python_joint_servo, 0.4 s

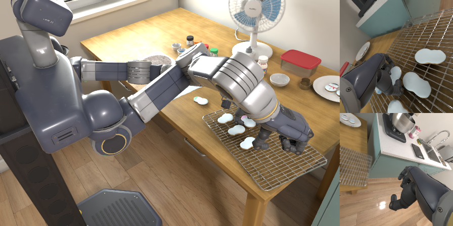R joints 10 112 61 89 -78 -103 -63, 350 -541 289, -1 0 -100, 82 -57 -1, 32, tips 15 15 108, 15 80 110, 6 43 74, -10 40 66, -21 39 59. L joints -30 80 -63 23 58 -50 6, 601 -264 15, 4 -4 -100, -70 71 -6, 25, tips 16 -19 106, 16 -75 108, 6 -44 65, -10 -43 57, -22 -42 52. Torso joints 396. Camera -77 -774 778, 41 65 -64, 81 -59 -7
right.servo_j([0.171, 1.961, 1.068, 1.561, -1.363, -1.806, -1.102])
right.gripper.move(0.032)
right.move_thumb(0.015, 0.015, 0.108)
right.move_index(0.015, 0.080, 0.110)
right.move_middle(0.006, 0.043, 0.074)
right.move_ring(-0.010, 0.040, 0.066)
right.move_little(-0.021, 0.039, 0.059)
left.servo_j([-0.520, 1.394, -1.107, 0.404, 1.006, -0.880, 0.109])
left.gripper.move(0.025)
left.move_thumb(0.016, -0.019, 0.106)
left.move_index(0.016, -0.075, 0.108)
left.move_middle(0.006, -0.044, 0.065)
left.move_ring(-0.010, -0.043, 0.057)
left.move_little(-0.022, -0.042, 0.052)
torso.move(0.396)

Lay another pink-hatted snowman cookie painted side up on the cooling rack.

right.servo_j([0.168, 1.960, 1.065, 1.565, -1.365, -1.808, -1.103])
right.move_thumb(0.016, 0.014, 0.108)
right.move_index(0.015, 0.080, 0.109)
right.move_little(-0.021, 0.039, 0.058)
left.servo_j([-0.522, 1.393, -1.106, 0.397, 1.007, -0.877, 0.105])
left.gripper.move(0.022)
left.move_thumb(0.016, -0.020, 0.106)
left.move_index(0.017, -0.072, 0.107)
left.move_middle(0.006, -0.044, 0.064)
left.move_little(-0.021, -0.042, 0.052)
